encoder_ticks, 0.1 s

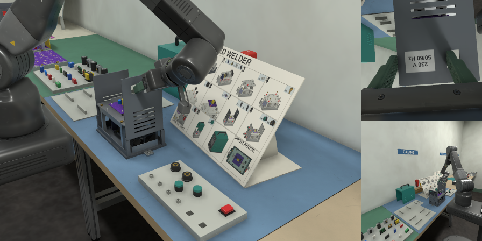R joints 41 46 86 41 95 -146, 388 -161 1004, 0 86 -50, -100 0 0, 73. Torso joints 511. Base. Camera -54 -946 1339, 51 74 -44, 82 -57 0
2518,2568,3032,2512,3126,384,73,511,0,0,2048

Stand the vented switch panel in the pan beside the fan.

2516,2583,3031,2512,3116,377,63,511,0,0,2048
